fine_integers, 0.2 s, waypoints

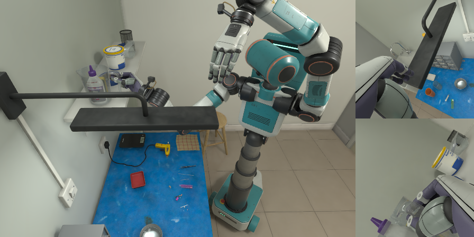R 524 -537 681, 70 -67 25, -70 -72 5, 0, tips 15 42 120, 23 54 121, 5 45 118, -8 30 64, -17 31 57. L 444 -82 811, 0 0 -100, -100 0 0, 93, tips 15 10 122, 21 -103 119, 4 -105 123, -13 -106 119, -28 -102 98. Camera 1004 165 1108, -62 -46 -63, -59 81 -1
52440,-53688,68118,15195,-5593,19171,0,1523,4201,12007,2335,5367,12085,504,4475,11801,-768,2961,6385,-1732,3054,5666,44420,-8172,81072,22210,-22211,-9,9310,1500,970,12203,2125,-10340,11905,399,-10493,12290,-1254,-10560,11937,-2836,-10151,9842

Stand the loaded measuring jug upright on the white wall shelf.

52448,-53646,67689,15766,-6005,18919,0,1506,6584,10870,2121,4172,11658,499,3940,11411,-791,2924,6306,-1640,3083,5774,44406,-8152,81063,22210,-22212,3,9310,1500,970,12203,2125,-10340,11905,399,-10493,12290,-1254,-10560,11937,-2836,-10151,9842
